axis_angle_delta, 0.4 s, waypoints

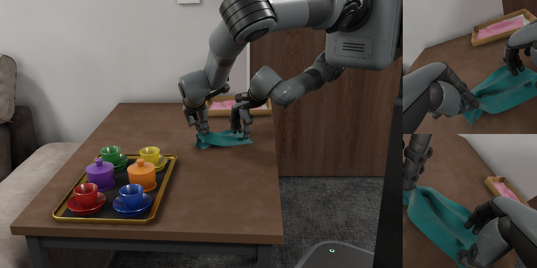R 384 149 30, 2 3 -100, 88 -47 0, 38, tips 17 20 123, 26 74 124, 6 74 124, -13 40 66. L 444 265 63, -12 -21 -97, -81 58 -2, 0, tips 12 -49 122, 23 -46 123, 6 -64 122, -14 -43 56. Base. Camera -338 1290 584, 57 -73 -38, -80 -60 -4

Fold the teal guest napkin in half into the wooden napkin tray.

right position: 0.1 0.1 -1.3; rotation: 0.31 0.95 -0.03 0.1; gripper: 3.9; thumb: 0.0 0.0 0.0; index: 0.0 0.0 0.0; middle: 0.0 0.0 0.0; ring: 0.0 0.0 0.0
left position: 0.0 0.1 0.0; rotation: 0.24 0.38 0.89 0.5; thumb: 0.8 -2.1 -0.9; index: -0.1 1.0 -0.5; middle: 0.0 0.2 -0.1; ring: 0.0 0.0 0.0
base: 0.0 0.0 0.0
